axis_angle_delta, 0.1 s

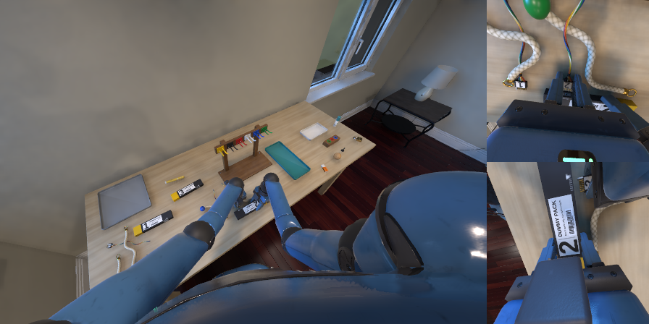R 462 -195 859, -9 33 -94, 97 26 0, 48. L 494 -91 859, 1 0 -100, 24 -97 0, 21. Base. Camera 103 -20 1764, 60 -16 -79, -26 -96 0

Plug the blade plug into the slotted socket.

right position: 0.0 0.0 0.0; rotation: 0.19 -0.98 -0.05 0.2; gripper: 3.8
left position: 0.0 0.0 0.0; rotation: -0.40 -0.18 0.90 0.1; gripper: 0.0
